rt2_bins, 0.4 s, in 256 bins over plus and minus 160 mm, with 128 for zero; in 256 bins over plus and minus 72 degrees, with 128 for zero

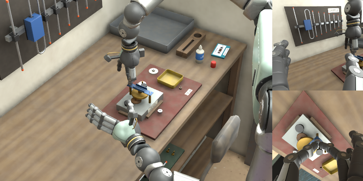R 569 -210 123, 1 0 -100, 47 -88 0, 0, tips 0 -8 144, 23 78 145, 0 10 146, -23 78 145. L 577 71 224, 66 -74 14, -70 -67 -24, 126, tips 0 76 145, 23 -74 147, 0 -74 147, -23 -74 147. Base. Camera 278 1133 1249, 15 -74 -65, -98 -18 -1

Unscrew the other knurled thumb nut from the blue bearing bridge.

0 128 128 133 128 128 130 239 128 115 132 128 143 119 128 147 134 128 144 119 128 128 128 128 128 128 0 128 128 128 128 128 128 128 128 128 128 128 128 128 128 128
